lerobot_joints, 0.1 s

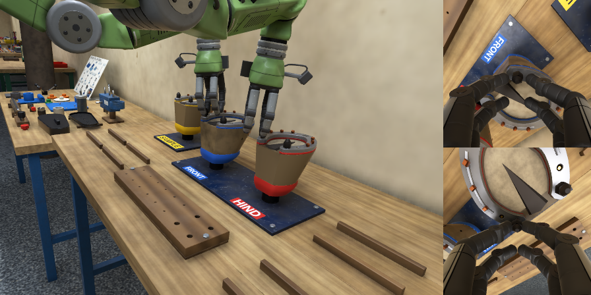R joints -15 -3 68 35 138 131 -82, 513 -60 168, -8 7 -99, -64 -77 0, 10, tips 18 -12 147, 18 13 147, -18 8 146, -18 -8 145. L joints -6 -4 51 62 54 -133 -84, 533 129 169, 6 -9 -99, 77 64 -1, 21, tips 19 18 146, 18 -19 147, -18 -18 146, -18 19 146. Torso joints 819. Base. Camera 58 -527 346, 58 74 -33, 80 -60 6
{"right_j1.pos": -14.9, "right_j2.pos": -2.6, "right_j3.pos": 67.8, "right_j4.pos": 35.3, "right_j5.pos": 137.6, "right_j6.pos": 130.8, "right_j7.pos": -81.8, "right_grip.pos": 8, "right_thumb_x.pos": 18.3, "right_thumb_y.pos": -12.5, "right_thumb_z.pos": 146.8, "right_index_x.pos": 18.4, "right_index_y.pos": 13.1, "right_index_z.pos": 146.6, "right_middle_x.pos": -18.4, "right_middle_y.pos": 8.0, "right_middle_z.pos": 145.5, "right_ring_x.pos": -18.4, "right_ring_y.pos": -8.3, "right_ring_z.pos": 145.4, "left_j1.pos": -6.1, "left_j2.pos": -3.8, "left_j3.pos": 51.2, "left_j4.pos": 62.4, "left_j5.pos": 54.1, "left_j6.pos": -133.4, "left_j7.pos": -83.7, "left_grip.pos": 17, "left_thumb_x.pos": 18.6, "left_thumb_y.pos": 18.4, "left_thumb_z.pos": 146.1, "left_index_x.pos": 18.4, "left_index_y.pos": -18.6, "left_index_z.pos": 146.5, "left_middle_x.pos": -18.4, "left_middle_y.pos": -18.4, "left_middle_z.pos": 146.1, "left_ring_x.pos": -18.4, "left_ring_y.pos": 18.5, "left_ring_z.pos": 146.2, "t1.pos": 819.2, "forward.pos": 0.0, "left.pos": 0.0, "turn_left.pos": 0.0}

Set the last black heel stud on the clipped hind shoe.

{"right_j1.pos": -14.4, "right_j2.pos": -2.8, "right_j3.pos": 62.4, "right_j4.pos": 43.4, "right_j5.pos": 139.6, "right_j6.pos": 130.3, "right_j7.pos": -53.0, "right_grip.pos": 0, "right_thumb_x.pos": 18.4, "right_thumb_y.pos": -10.2, "right_thumb_z.pos": 145.8, "right_index_x.pos": 18.4, "right_index_y.pos": 10.1, "right_index_z.pos": 145.6, "right_middle_x.pos": -18.4, "right_middle_y.pos": 10.0, "right_middle_z.pos": 145.5, "right_ring_x.pos": -18.4, "right_ring_y.pos": -10.3, "right_ring_z.pos": 145.4, "left_j1.pos": -6.6, "left_j2.pos": -6.0, "left_j3.pos": 54.9, "left_j4.pos": 60.0, "left_j5.pos": 48.5, "left_j6.pos": -129.1, "left_j7.pos": -58.4, "left_grip.pos": 17, "left_thumb_x.pos": 18.6, "left_thumb_y.pos": 18.0, "left_thumb_z.pos": 146.1, "left_index_x.pos": 18.4, "left_index_y.pos": -18.7, "left_index_z.pos": 146.5, "left_middle_x.pos": -18.4, "left_middle_y.pos": -19.0, "left_middle_z.pos": 146.2, "left_ring_x.pos": -18.4, "left_ring_y.pos": 18.9, "left_ring_z.pos": 146.3, "t1.pos": 819.2, "forward.pos": 0.1, "left.pos": 0.0, "turn_left.pos": 0.0}
